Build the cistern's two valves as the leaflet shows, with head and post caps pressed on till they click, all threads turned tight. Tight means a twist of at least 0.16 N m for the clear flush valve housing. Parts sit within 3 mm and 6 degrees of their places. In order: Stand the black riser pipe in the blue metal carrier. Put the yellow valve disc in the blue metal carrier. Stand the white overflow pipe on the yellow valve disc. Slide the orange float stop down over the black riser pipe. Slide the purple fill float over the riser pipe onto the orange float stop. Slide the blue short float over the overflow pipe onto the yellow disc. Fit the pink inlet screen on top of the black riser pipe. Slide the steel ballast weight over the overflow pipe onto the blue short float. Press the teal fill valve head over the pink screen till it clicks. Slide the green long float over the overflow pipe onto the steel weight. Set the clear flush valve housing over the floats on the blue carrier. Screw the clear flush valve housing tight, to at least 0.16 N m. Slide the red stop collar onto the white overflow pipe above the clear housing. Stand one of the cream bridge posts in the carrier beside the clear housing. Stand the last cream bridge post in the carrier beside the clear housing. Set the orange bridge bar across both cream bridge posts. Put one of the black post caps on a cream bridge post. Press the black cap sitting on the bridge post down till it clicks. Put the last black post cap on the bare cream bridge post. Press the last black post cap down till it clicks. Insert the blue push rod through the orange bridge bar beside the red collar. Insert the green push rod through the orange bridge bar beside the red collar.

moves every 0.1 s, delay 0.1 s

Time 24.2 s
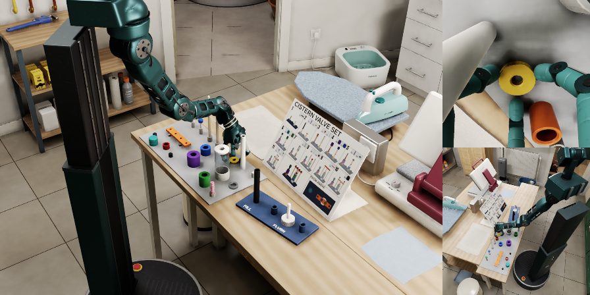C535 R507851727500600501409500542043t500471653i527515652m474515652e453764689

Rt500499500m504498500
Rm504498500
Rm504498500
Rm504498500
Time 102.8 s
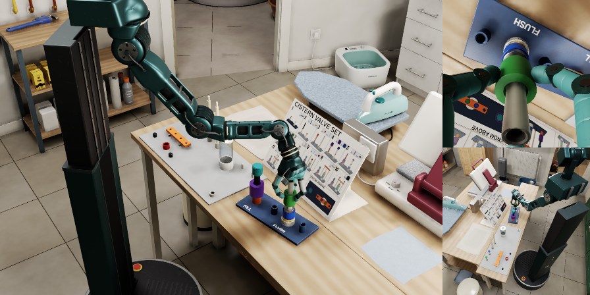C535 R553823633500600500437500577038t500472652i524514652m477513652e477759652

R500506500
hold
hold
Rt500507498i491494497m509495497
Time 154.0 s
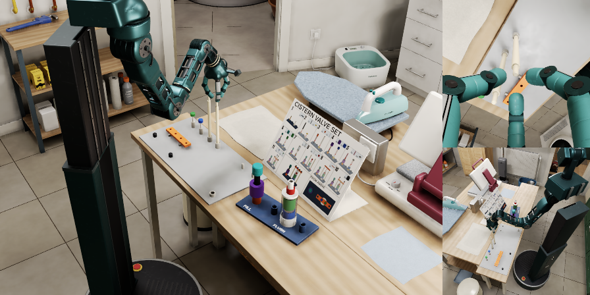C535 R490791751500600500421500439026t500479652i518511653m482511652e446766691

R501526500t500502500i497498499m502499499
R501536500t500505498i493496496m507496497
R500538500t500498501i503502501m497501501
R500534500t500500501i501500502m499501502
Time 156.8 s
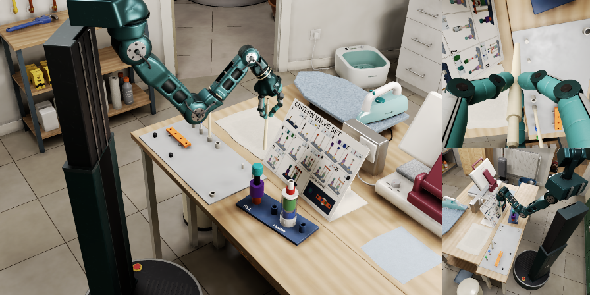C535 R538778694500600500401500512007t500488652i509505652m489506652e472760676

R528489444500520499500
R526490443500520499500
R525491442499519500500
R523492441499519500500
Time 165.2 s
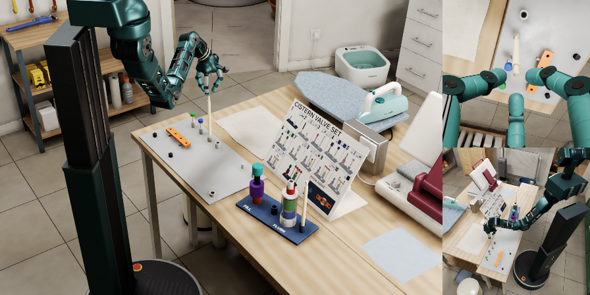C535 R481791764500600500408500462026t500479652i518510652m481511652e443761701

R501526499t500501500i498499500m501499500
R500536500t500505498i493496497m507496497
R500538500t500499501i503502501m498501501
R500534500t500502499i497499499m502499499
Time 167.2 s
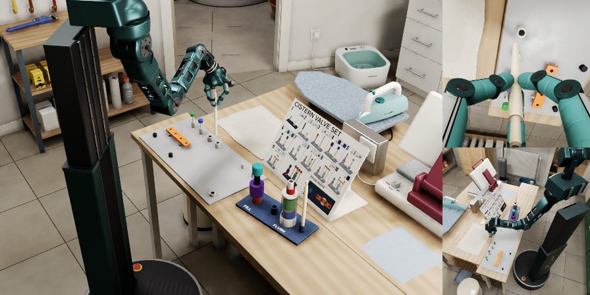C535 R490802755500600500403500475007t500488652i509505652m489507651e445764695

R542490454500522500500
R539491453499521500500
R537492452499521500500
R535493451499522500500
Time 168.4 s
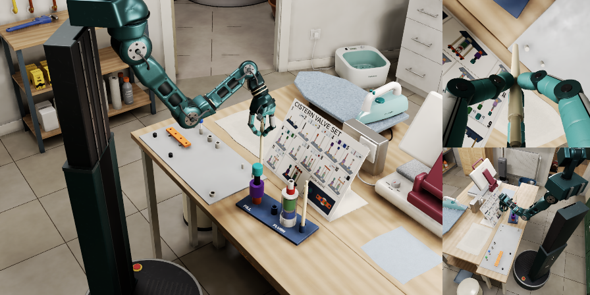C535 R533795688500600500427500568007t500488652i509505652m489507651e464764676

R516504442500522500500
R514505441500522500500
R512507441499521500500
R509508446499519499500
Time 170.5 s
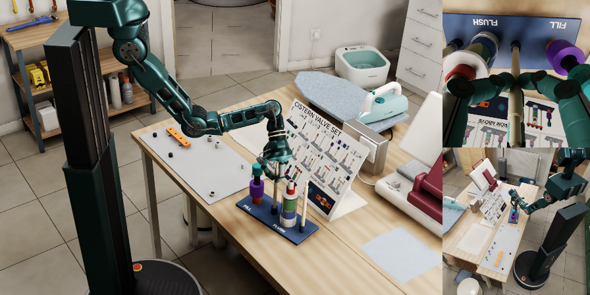C535 R542812644499600500472500596007t500488652i509505652m489507651e472762659

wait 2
R500501500
Rt500508496i488494493m511494494
Rt500503499i496498498m504498498
Rt500499500i501500500m499500500
Rt500499500i501501500
Rt500498500i502501500m499501500
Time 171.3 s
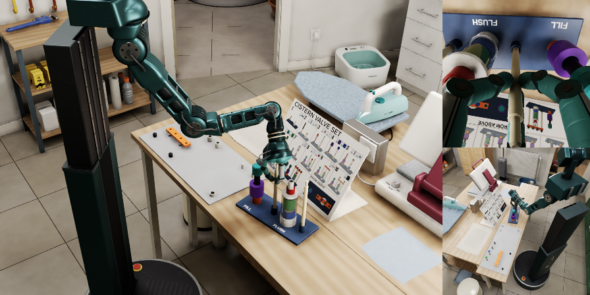C535 R542813644499600500472500596010t500487652i510506652m487507651e472762659

Rt500498500i502501500m498501500
Rt500497500i503502500m497502500
hold
Rt500497500i504502500
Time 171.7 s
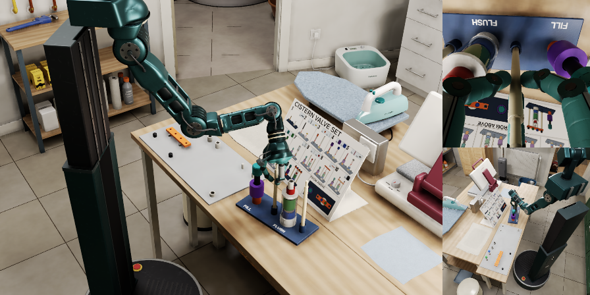C535 R542813644499600500472500596015t500484652i513507652m485509651e472762659

hold
R500499500m499500501
R500493500
R498486501500499500500t500496501i504502501m497502501
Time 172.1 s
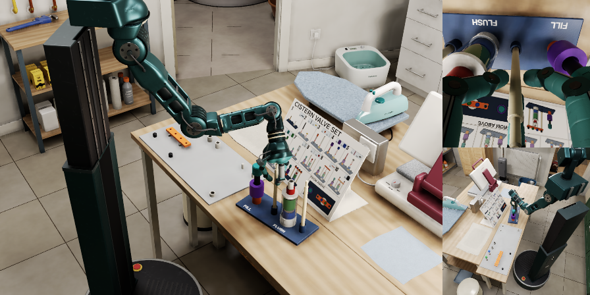C535 R542813644499600500472500596020t500482652i516509652m484510652e472762659

R487479506500496500500t500490500i508505500m492504500
R474476512500491500500t500485500i513507500m488507500
R459481519500486500500t500483500i515509500m485509500
R448488524500482500500t500485500i514508500m486508500
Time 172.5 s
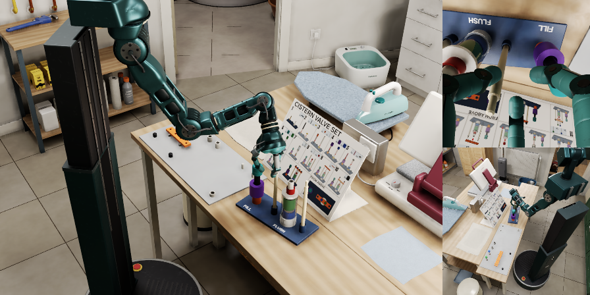C535 R534803648500600500463500593041t500470652i525514652m475514652e467765659

R443494528501480501500t500491500
R444496531501479501500
R446499534500479501500
R448501535500479501500
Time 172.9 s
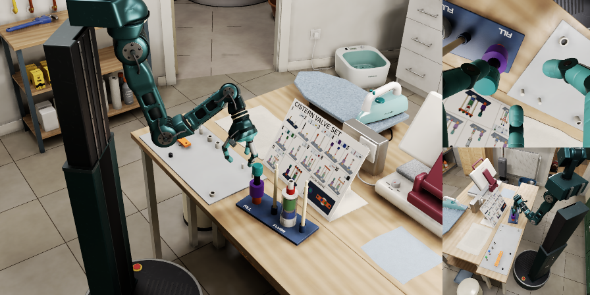C535 R510800661500600500438500578067t500458652i536521652m464521652e445773661

R450504537501478501500
R451506540501478501500
R453508543501478501500
R456510544501478501500
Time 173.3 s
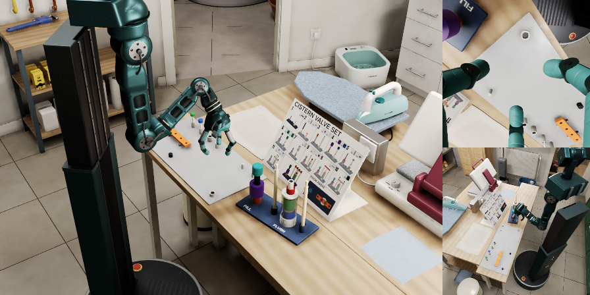C535 R488802677500600499416501554067t500458652i536521652m464521652e426775657

R459513546501478501500
R462516548501479501500
R464518550501479501500
R467520552501479501500
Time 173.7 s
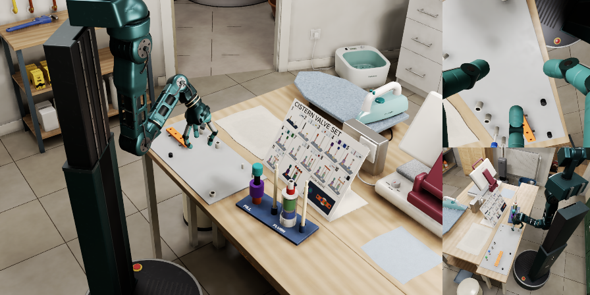C535 R471808697500600499403500524067t500458652i536521652m464521652e422775650

R469522553501479501500
R471523553501479501500
R474525554501480501500
R477526555501481500500
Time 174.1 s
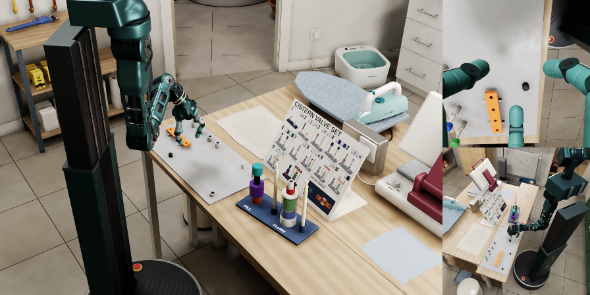C535 R458817720500600499400500493067t500458652i536521652m464521652e426775655

R480528555501481500500
R481529555501481501500
R483530555501481501500
R486530554501482501500
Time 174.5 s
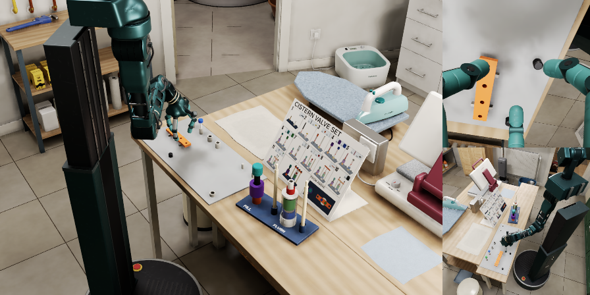C535 R450829744500600499406500465067t500458652i536521652m464521652e428774670

R488527549501484501500
R491524541502487500500
R494519527502492500500
R497513514501496500500
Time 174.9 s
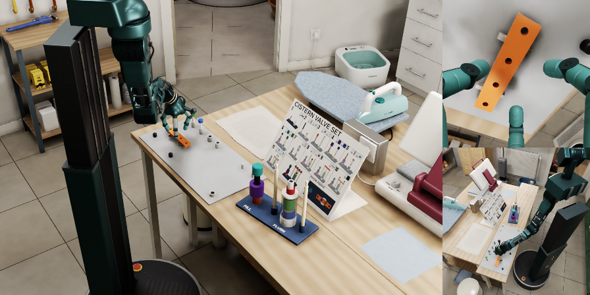C535 R446840763500600499416500446067t500458652i536521652m464521652e428769688

R498507505501498500500
hold
hold
hold
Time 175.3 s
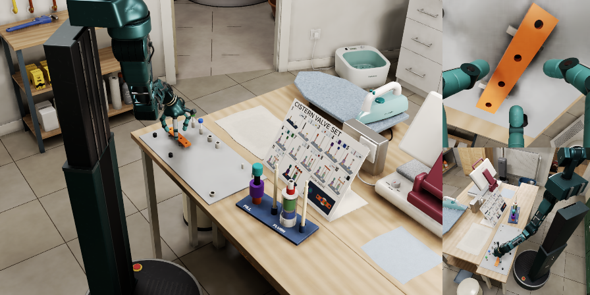C535 R445843765500600500418500443067t500458652i536521652m464521652e428768691

R501504501
R501508501t500502500i498499500m502499500
R501511501500500501500t500503499i496498499m504498499
R500513501t500502500i498499500m502499500
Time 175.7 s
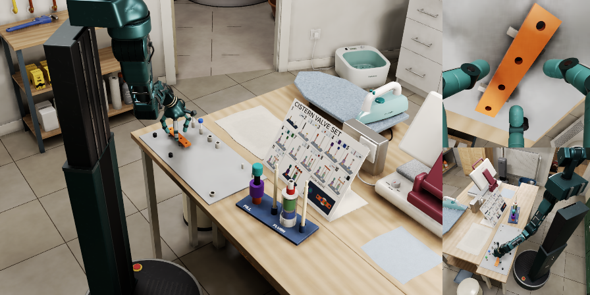C535 R445845765500600500418500443066t500459652i536521652m464521652e428767692

R500512500t500504500i496498500m504498500
R500509500t500504501i497498501m503498501
R500504500t500504500m504498500
Rt500505500i496498500m504498500
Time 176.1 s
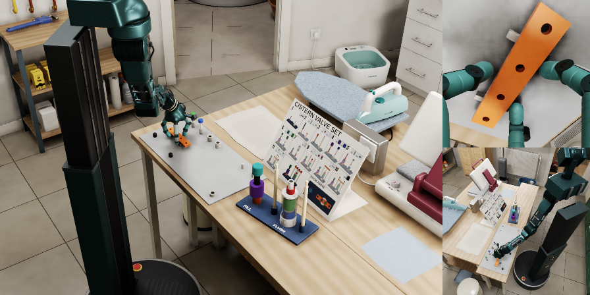C535 R445850766499600500418499443057t500464652i532518652m468518652e428766695

Rt500505500i496497500m504497500
Rt500505500i495497500m504498500
Rt500505500m504498500
Rt500505500i496497500m504498500
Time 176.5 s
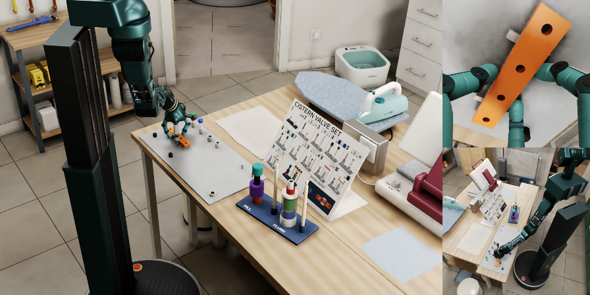C535 R445850766499600500418500443046t500469653i527516653m473516653e428766695

Rt500501500i499499500m501499500
Rt500505498i492496497m507496497
Rt500511495i486492494m513492494
Rt500514495i483490493m516491493
Rt500515495i487492495m513492495
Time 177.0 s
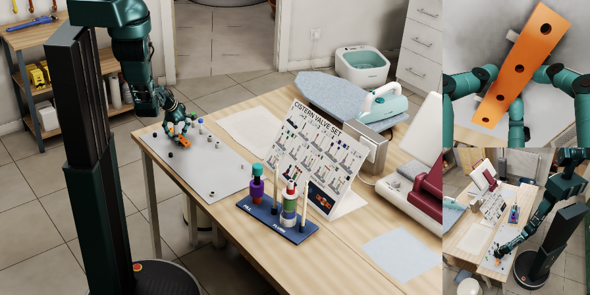C535 R445850766499600500418500443039t500469652i523513651m477513651e428766695

Rm510494496
Ri488493494m511493495
R500499500
R500493500
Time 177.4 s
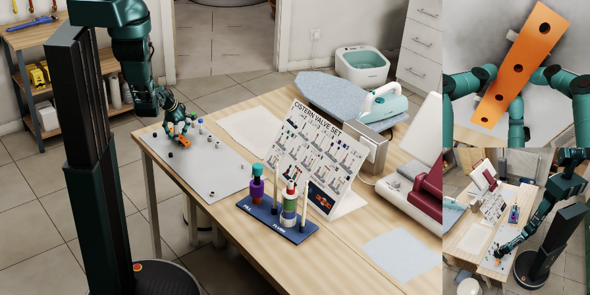C535 R445850766499600500418500443036t500469653i521512651m479512650e428766695

R500485500
R500471502501501501500
R501459505503504502500
R503459514508512506500
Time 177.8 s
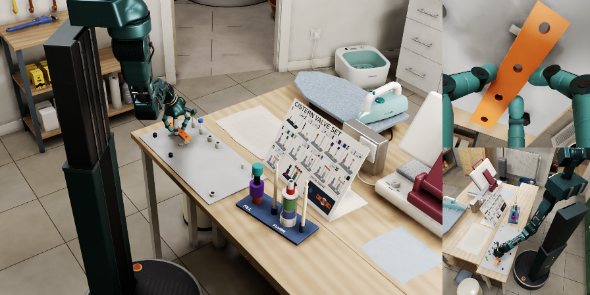C535 R445840767499600502417500445035t500468653i520511650m480512650e428768692

R505468522512519510500
R506476528513522513500
R507481529514523514500
R510481529514523514500
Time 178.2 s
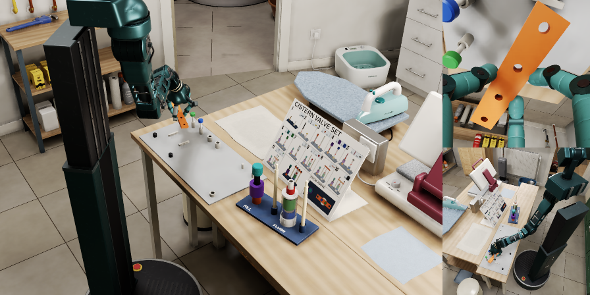C535 R447827777486597522405493470035t500468653i520511650m480512650e430767693

R514479527514523513500
R516477526514523513500
R517477524514523513500
R520477523513523513500
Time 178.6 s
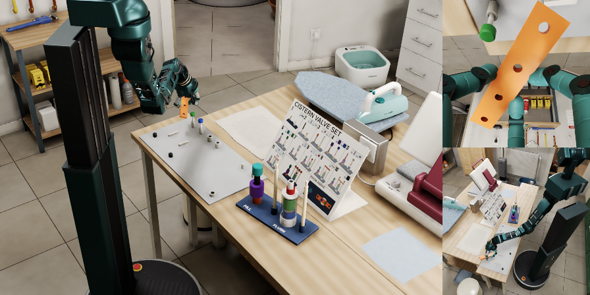C535 R453817790480585548403476501035t500468653i520511650m480512650e434765697

R523477521512522512500
R526476519512522512500
R527475517513522512500
R528475516513521512500
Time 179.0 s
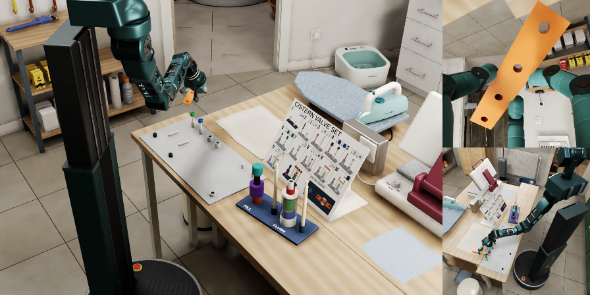C535 R464806799485571569414456526035t500468653i520511650m480512650e438762700

R529476514512520512500
R530477510511520511500
R531478507510521511500
R533478504510520511500
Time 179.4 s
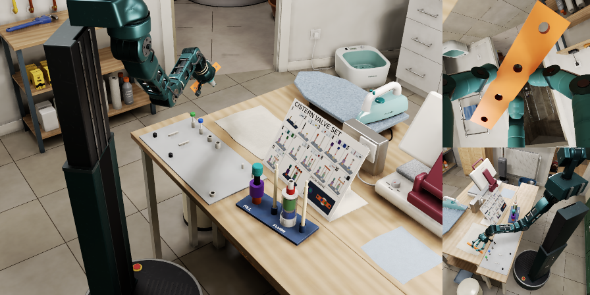C535 R477795805498555583434437541035t500468653i520511650m480512650e443760702

R533478503511519511500
R533479502510519511500
R534481499509518511500
R534482496509518510500
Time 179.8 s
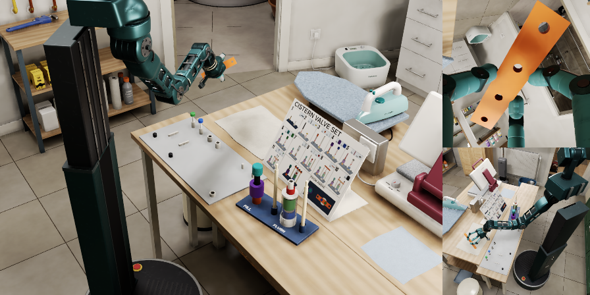C535 R492786806516543589459421545035t500468653i520511650m480512650e448758704

R534483494509518510500
R533484493509518510500
R533484492510518509500
R533485490509517509500
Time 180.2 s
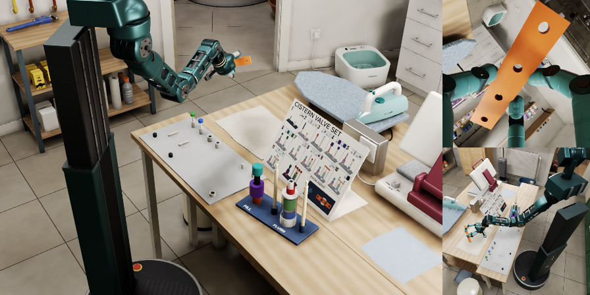C535 R508778803534534588485410541035t500468653i520511650m480511650e453756704

R533486487508517510500
R532488485508517510500
R533489483508517510500
R532489483508516509500
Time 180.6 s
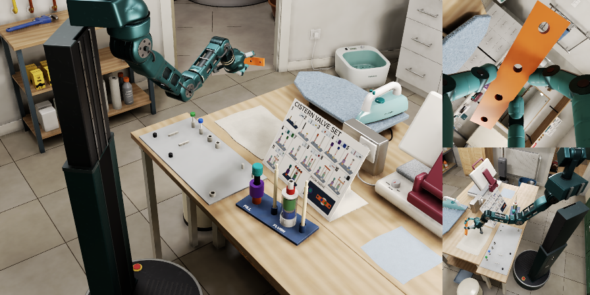C535 R523773797552530580508405530035t500468653i520511650m480511650e458754703

R531489482509516508500
R531491479509517509500
R530492477508517510500
R529493475507516510500
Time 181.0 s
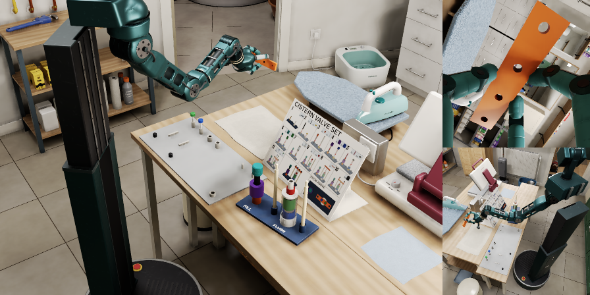C535 R537768788567528569527405513035t500468653i520511650m480511650e463753702

R529494474508516510500
R529495473508517509500
R528495472508517509500
R527496469508517510500
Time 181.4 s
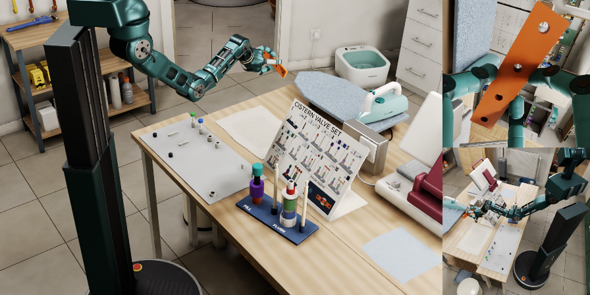C535 R550766776578531554541409493035t500468653i520511650m480511650e468751699

R526498466508517511500
R525498464508518510500
R525498463508518510500
R523499462509518510500
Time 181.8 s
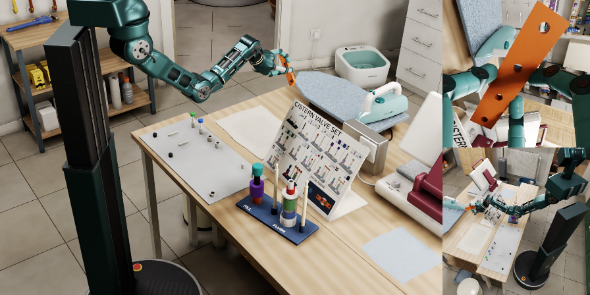C535 R562765760585539536550419470035t500468653i520511650m480511650e473750695

R522500461509519510500
R519502458509519510500
R518502455509519511500
R517503454509520511500
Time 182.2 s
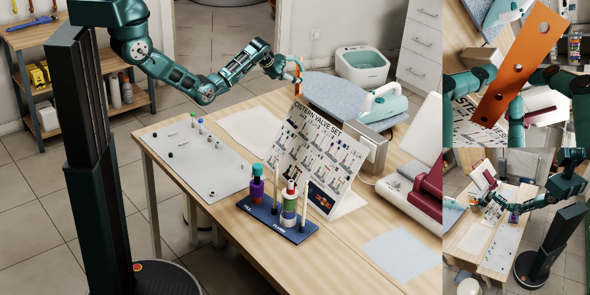C535 R571766742586548518550433445035t500468653i520511650m480511650e478750690

R516503453509520511500
R512504451509520511500
R509504452509519511500
R505503470506512507500
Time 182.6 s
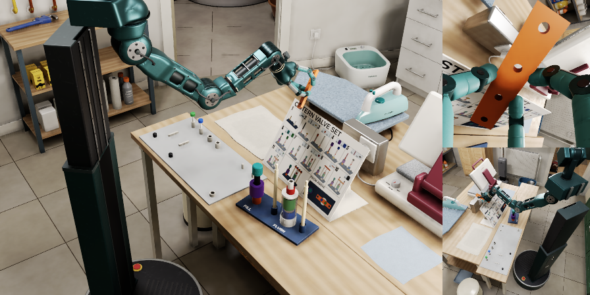C535 R577768720579561501539450422035t500468653i520511650m480511650e482749683

R501501490
R499500500500501500500
hold
hold
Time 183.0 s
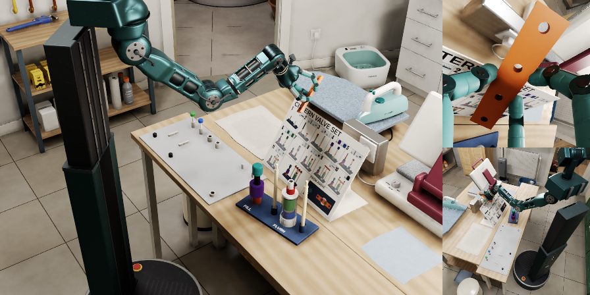C535 R577769715576565497535455418035t500468653i520511650m480511650e483749679

R503502477504509505500
R505505453509518510500
R503506442511522512500
R499506442511523512500
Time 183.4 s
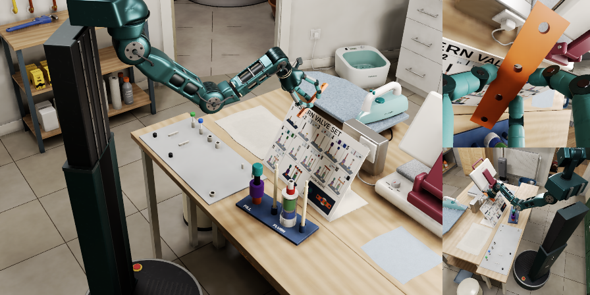C535 R578770702568572490524465409035t500468653i520511650m480511650e485749676

R495506442511523513500
R492506443512523513500
R489506444512524512500
R485506443512524512500
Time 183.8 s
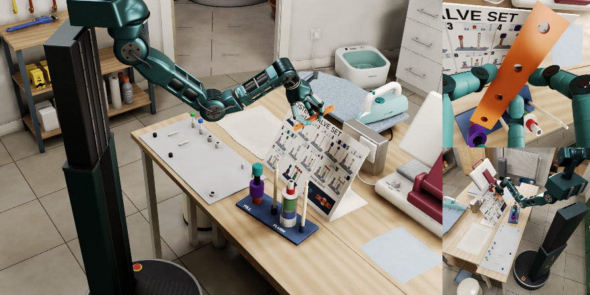C535 R575773676548586484495485401035t500468653i520511650m480511650e487750664

R481505443512524513500
R478504444513524513500
R475503446514525513500
R473503448513525512500
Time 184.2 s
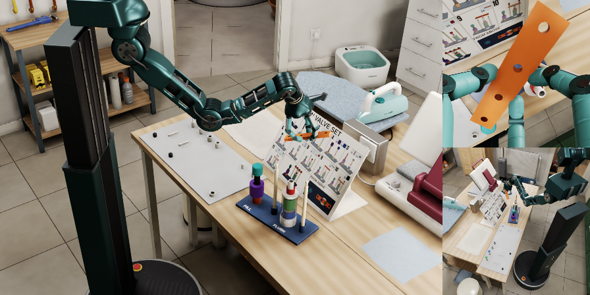C535 R565776652525596489460500408035t500468653i520511650m480511650e486751651

R470504450513524512500
R470508455513523512500
R480523470509516508500
R491537487504507504500
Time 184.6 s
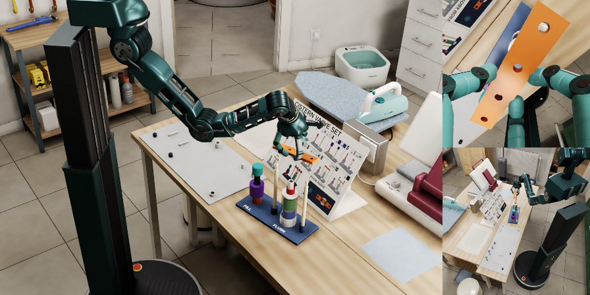C535 R552779632507600503430507428035t500468653i520511650m480511650e482752638

R497534497
R500521501499500500500
R501510501
hold
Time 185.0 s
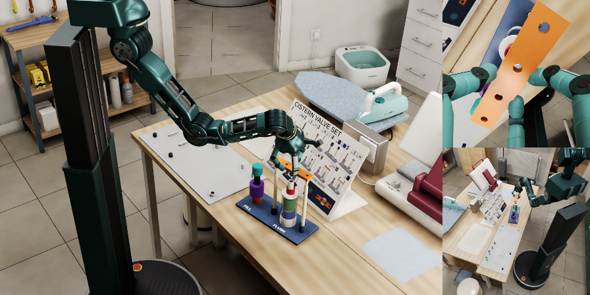C535 R551792630504600505428507431035t500468653i520511650m480511650e477756637

hold
hold
hold
R500503502502500499500
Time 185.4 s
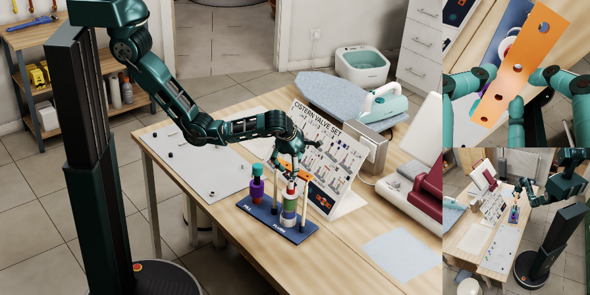C535 R551792630505600505428507431035t500468653i520511650m480511650e477756637

R500506502503501499500
R500507501
R500506500501500500500
R500505500
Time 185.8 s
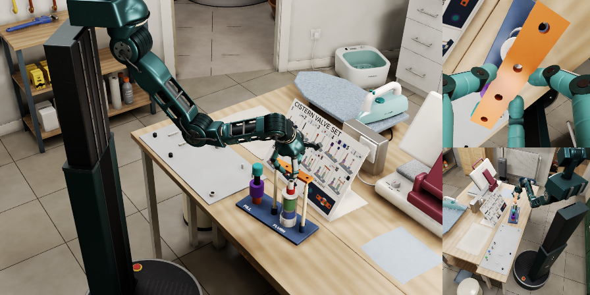C535 R551794631506600507428509432035t500468653i520511650m480511650e476757637

R500505500
R500503500
hold
hold
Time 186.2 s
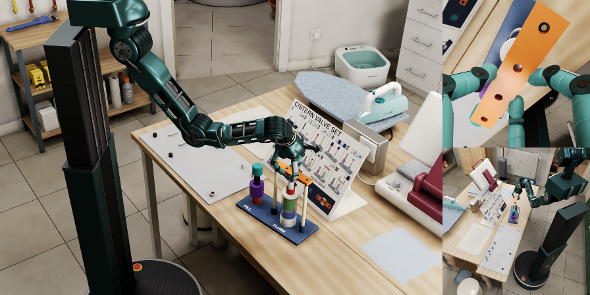C535 R551796631506600508428509431035t500468653i520511650m480511650e476757637

R500504500
R500508500
R499510500
R500508500
R500505500
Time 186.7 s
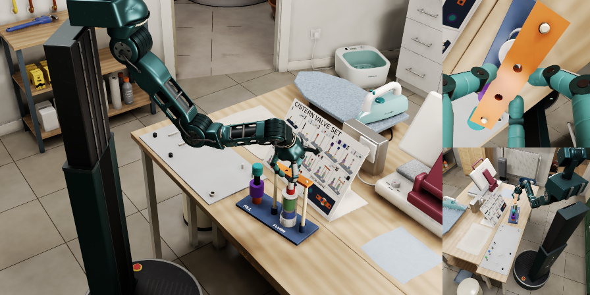C535 R551799631505600508428509431035t500468653i520511650m480511650e475757638

R500501500
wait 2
Rt500514495i492495497m508495497
Rt500505497i501501500m499501500
Rt500496499i511506502m489506502
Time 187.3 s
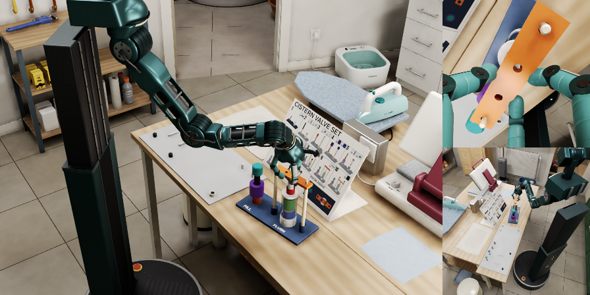C535 R551800631506600508428509431035t500468653i520511650m480511650e475757638

Rt500492499i514508502m486508502
Rt500492500i515509502m485508502
Ri509505501m492505501
Rt500499501i503502501m497502501
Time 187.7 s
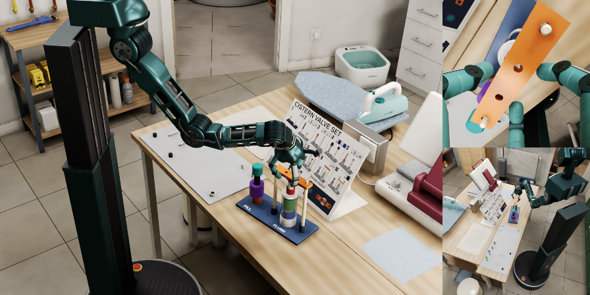C535 R551800631506600508428509431058t500461652i532518652m468518652e475757638

hold
R500496500t500501500
R499489501
R493482507500498500500t500506500i495497500m505497500
